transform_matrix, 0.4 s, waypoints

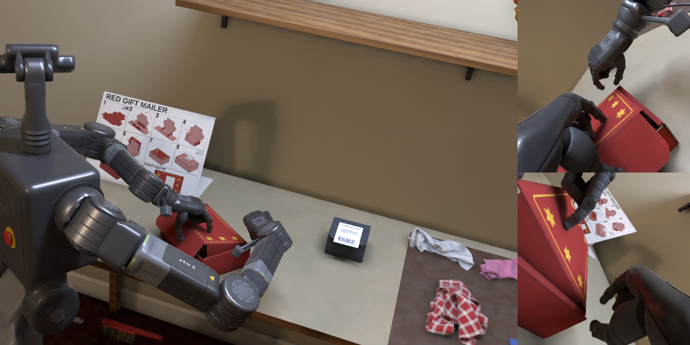R 576 -131 88, 44 32 -84, 16 89 42, 15, tips 15 26 124, 15 68 126, 7 44 74, -10 40 66, -22 39 59. L 424 -49 112, 22 -7 -97, -93 29 -23, 49, tips 15 0 124, 18 -84 127, 6 -44 74, -10 -40 66, -21 -39 60. Base. Camera -494 -1154 1114, 63 61 -48, 74 -67 12
right matrix: -0.887 0.157 0.435 0.576 0.317 0.892 0.323 -0.131 -0.337 0.424 -0.840 0.088; gripper: 0.015; thumb: 0.015 0.026 0.124; index: 0.015 0.068 0.126; middle: 0.007 0.044 0.074; ring: -0.010 0.040 0.066; little: -0.022 0.039 0.059
left matrix: -0.302 -0.928 0.217 0.424 -0.953 0.294 -0.068 -0.049 -0.001 -0.228 -0.974 0.112; gripper: 0.049; thumb: 0.015 0.000 0.124; index: 0.018 -0.084 0.127; middle: 0.006 -0.044 0.074; ring: -0.010 -0.040 0.066; little: -0.021 -0.039 0.060
base: 0.000 0.000 0.000

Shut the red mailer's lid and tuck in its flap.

right matrix: -0.884 0.165 0.437 0.575 0.325 0.890 0.320 -0.128 -0.336 0.425 -0.840 0.081; gripper: 0.012; thumb: 0.015 0.027 0.124; index: 0.015 0.066 0.126; ring: -0.010 0.041 0.066; little: -0.021 0.039 0.059
left matrix: -0.304 -0.929 0.212 0.424 -0.953 0.297 -0.068 -0.049 0.000 -0.222 -0.975 0.120; gripper: 0.045; thumb: 0.015 -0.006 0.125; index: 0.015 -0.084 0.126; ring: -0.010 -0.040 0.065
